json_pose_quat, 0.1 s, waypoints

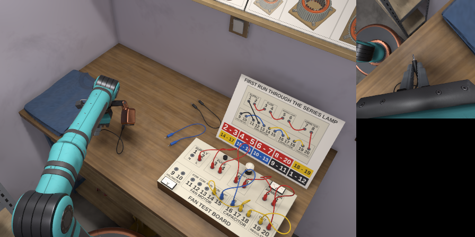R 479 57 97, -18 31 -93, 87 49 0, 10. Camera -350 -359 1153, 66 6 -75, 9 -100 -1
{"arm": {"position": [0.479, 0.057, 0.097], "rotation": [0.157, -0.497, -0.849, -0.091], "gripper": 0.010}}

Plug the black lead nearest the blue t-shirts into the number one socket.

{"arm": {"position": [0.469, 0.073, 0.164], "rotation": [0.087, -0.502, -0.859, -0.052], "gripper": 0.000}}
